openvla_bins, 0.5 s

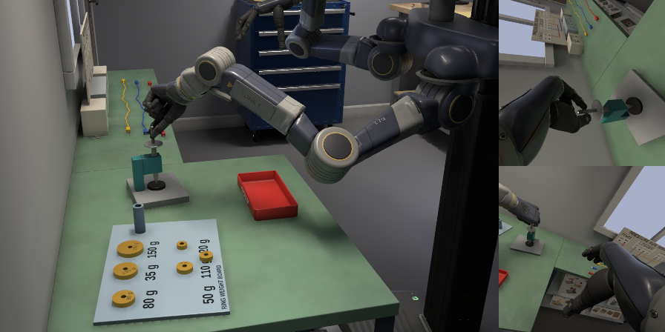R 31 -333 1471, -19 97 15, -98 -17 -14, 96, tips 15 -12 123, 21 106 124, 4 106 125, -13 107 122, -28 104 102. L -221 -81 1270, -59 80 14, 35 40 -84, 2, tips 15 -34 125, 16 -59 126, 7 -44 69, -10 -41 61, -22 -40 56. Base. Camera 583, 0 -92 -39

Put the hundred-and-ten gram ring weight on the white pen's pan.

128 128 128 128 128 128 255 128 128 128 128 128 128 128 128 128 128 128 128 128 128 128 128 128 128 128 128 128 31 127 131 128 127 124 127 128 128 131 128 128 131 128 128 130 128 128 128
